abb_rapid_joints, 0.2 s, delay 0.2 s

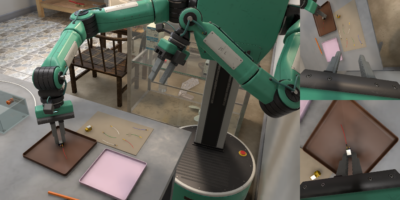R joints 72 59 -79 75 -91 70 -27, 685 -478 21, 19 16 -97, 65 -76 0, 10. L joints 68 -8 -63 103 46 -103 143, 485 -211 205, 37 -34 -86, -71 50 -50, 45. Torso joints 575. Camera 1241 -13 643, -80 -23 -56, -31 95 5
T_ROB_R: MoveAbsJ [72.2,59.5,-78.9,74.8,-91.1,70.2,-27.3], vmax, fine, tool0;
T_ROB_R: g_MoveTo 10.3;
T_ROB_L: MoveAbsJ [67.6,-7.9,-63.0,102.5,45.7,-103.3,143.3], vmax, fine, tool0;
T_ROB_L: g_MoveTo 45.2;
Set_torso [575.0];

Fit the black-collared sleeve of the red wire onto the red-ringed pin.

T_ROB_R: MoveAbsJ [72.0,59.3,-78.9,74.5,-91.1,70.1,-27.5], vmax, fine, tool0;
T_ROB_R: g_MoveTo 0.0;
T_ROB_L: MoveAbsJ [67.6,-7.9,-63.0,102.5,45.7,-103.3,143.2], vmax, fine, tool0;
